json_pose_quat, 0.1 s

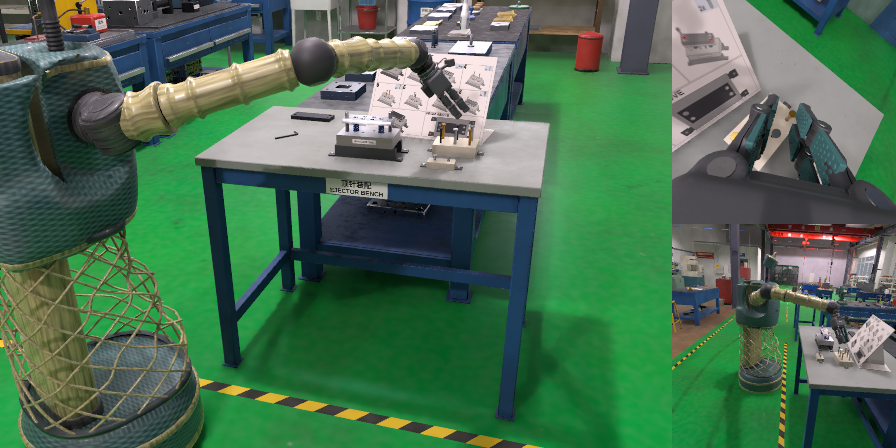R 1034 -568 151, 52 -37 -77, -58 -81 0, 26. Base. Camera -621 -1765 706, 62 66 -42, 72 -69 -3
{"arm": {"position": [1.034, -0.568, 0.151], "rotation": [0.105, 0.896, -0.286, 0.324], "gripper": 0.026}, "base": [0.000, 0.000, 0.000]}

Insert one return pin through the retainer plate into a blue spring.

{"arm": {"position": [1.034, -0.569, 0.129], "rotation": [0.106, 0.896, -0.286, 0.324]}}
